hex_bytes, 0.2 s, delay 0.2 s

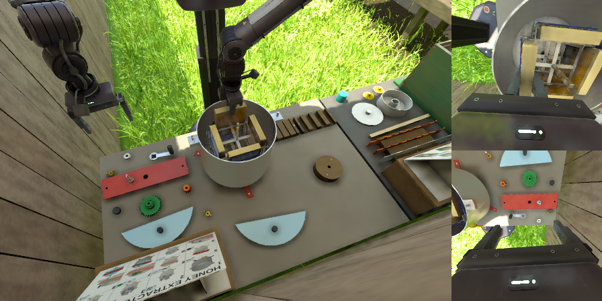R -349 516 420, 0 100 0, -93 0 -38, 110. L 10 665 602, -2 100 4, 32 4 -95, 23. Base. Camera 945, -1 85 53, 100 1 0

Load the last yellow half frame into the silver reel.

8008008008008008000008037FC8C6800800800FF0800800800
